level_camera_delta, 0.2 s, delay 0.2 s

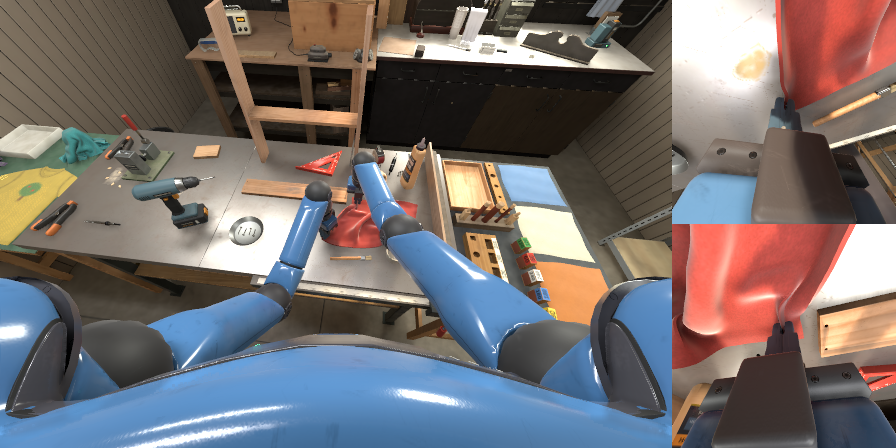R 93 749 589, 0 100 7, -99 -1 17, 4. L -41 725 408, 4 100 -5, 74 -6 -67, 3. Base. Head 0 58. Camera 856, 0 85 53, 100 0 0

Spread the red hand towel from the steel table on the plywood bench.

R502472499499500499498 L500468500500500500498 B500500500
